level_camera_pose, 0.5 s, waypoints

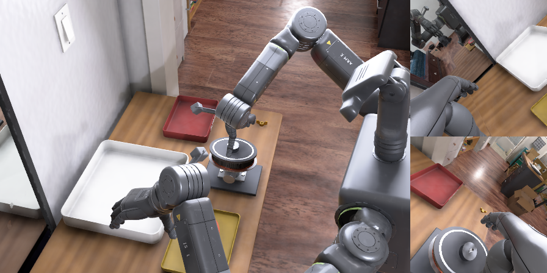R 72 984 1036, 0 100 0, 26 0 97, 96, tips 15 -23 117, 21 113 120, 4 114 121, -12 115 117, -28 109 99. L -133 839 622, 0 100 0, 91 0 -42, 96, tips 15 12 123, 21 -106 124, 4 -106 125, -13 -107 122, -28 -104 102. Base. Camera 1153, -1 68 73, 100 1 0
R518746509500600500526500597096t500500500i500500500m500500500r500500500l500500500 L467710406500600500591500458096t500500500i500500500m500500500r500500500l500500500 B500500500

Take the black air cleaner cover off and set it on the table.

R518750509500600500526500597089t500513507i500479505m500476504r500476504l500484509
